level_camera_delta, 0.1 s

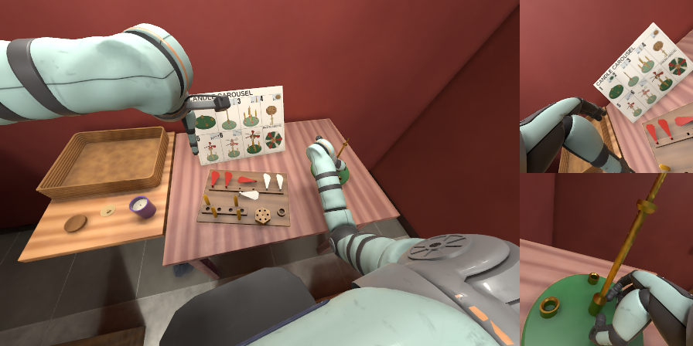R 336 573 466, 10 91 39, 97 0 -24, 13, tips 14 21 90, 15 55 91, 5 37 54. L -143 270 306, 0 100 0, 35 0 -94, 81, tips 13 10 103, 18 -89 104, 3 -90 105. Camera 605, 3 80 60, 100 -4 0

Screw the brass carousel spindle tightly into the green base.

R502502498500448500507t500496500i499506501m500499505 L501500499500500500500
